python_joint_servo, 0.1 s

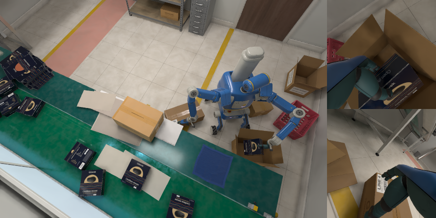R joints 47 121 -107 128 -140 57 -33, 202 -599 260, 0 0 -100, -17 -99 -1, 96, tips 15 -12 123, 21 106 124, 4 106 125. L joints 83 60 -83 98 97 -76 131, 557 131 373, -14 -63 -77, -17 -75 64, 53, tips 16 -16 125, 21 -88 129, 4 -81 125. Torso joints 27. Base. Camera 855 -802 2130, -43 -1 -90, 8 100 -5
right.servo_j([0.819, 2.120, -1.861, 2.234, -2.443, 1.001, -0.568])
right.gripper.move(0.096)
right.move_thumb(0.015, -0.012, 0.123)
right.move_index(0.021, 0.106, 0.124)
right.move_middle(0.004, 0.106, 0.125)
left.servo_j([1.441, 1.049, -1.456, 1.715, 1.696, -1.331, 2.287])
left.gripper.move(0.053)
left.move_thumb(0.016, -0.016, 0.125)
left.move_index(0.021, -0.088, 0.129)
left.move_middle(0.004, -0.081, 0.125)
torso.move(0.027)
base.move(0.000, 0.000, 0.000)

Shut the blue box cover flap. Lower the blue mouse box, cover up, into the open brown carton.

right.move_middle(0.004, 0.106, 0.126)
left.servo_j([1.366, 1.009, -1.482, 1.688, 1.626, -1.260, 2.290])
left.gripper.move(0.038)
left.move_thumb(0.015, -0.031, 0.123)
left.move_index(0.021, -0.091, 0.127)
left.move_middle(0.005, -0.069, 0.123)
